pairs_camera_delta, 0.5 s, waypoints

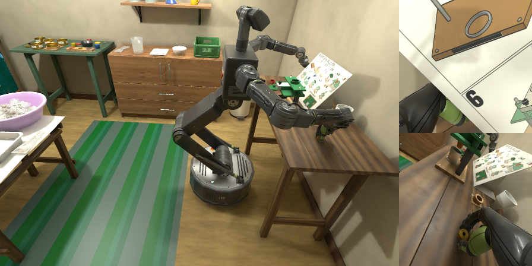R 626 26 1110, -3 80 59, 31 -56 77, 19, tips 15 27 125, 24 62 125, 7 60 124, -10 40 63, -21 40 57. L 839 -418 1673, -4 80 60, -100 -6 2, 38, tips 15 -20 125, 24 -74 125, 7 -73 125, -10 -40 66, -22 -39 60. Base. Camera 1476, 3 -80 -60

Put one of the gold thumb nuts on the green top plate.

R: position x=+0 y=-19 z=-12 rotation rx=+0.2 ry=+0.0 rz=+0.0 grip=-15 thumb thumb_x=+1 thumb_y=+13 thumb_z=-3 index index_x=-2 index_y=-6 index_z=-2 middle middle_x=-1 middle_y=-5 middle_z=-2 ring ring_x=+0 ring_y=+0 ring_z=-6 little little_x=+0 little_y=+1 little_z=-4 | L: position x=+0 y=+0 z=+0 grip=+1 thumb thumb_x=+0 thumb_y=+0 thumb_z=-1 index index_x=+0 index_y=+1 index_z=+0 middle middle_x=+0 middle_y=+0 middle_z=+0 little little_x=+0 little_y=+0 little_z=+0 | base forward=+0 left=+0 turn_left=+0.0
